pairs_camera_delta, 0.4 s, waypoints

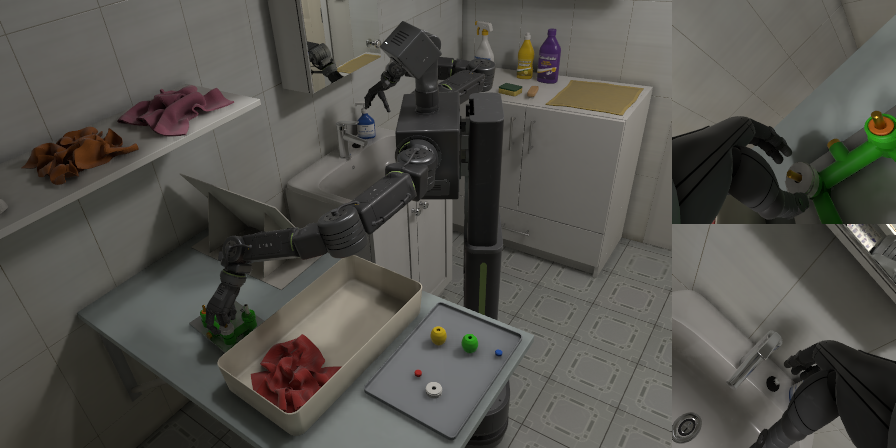R 160 -448 2135, 11 83 55, -80 -25 54, 81, tips 13 -10 103, 18 89 104, 3 90 105, -11 90 102, -24 88 86. L -286 253 1418, 12 82 55, 63 -49 60, 41, tips 13 -12 104, 20 -66 105, 5 -66 105, -8 -33 55, -18 -32 50. Base. Camera 1038, -11 -82 -55

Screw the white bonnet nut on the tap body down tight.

R: position x=+0 y=+0 z=+0 thumb thumb_x=+0 thumb_y=+0 thumb_z=+0 | L: position x=+1 y=+12 z=+12 rotation rx=+0.3 ry=+2.1 rz=+1.3 grip=+1 thumb thumb_x=-1 thumb_y=+1 thumb_z=+0 index index_x=+0 index_y=-1 index_z=+1 middle middle_x=+0 middle_y=+0 middle_z=+0 ring ring_x=+0 ring_y=+0 ring_z=+0 little little_x=+0 little_y=+0 little_z=+0 | base forward=+0 left=+0 turn_left=+0.0
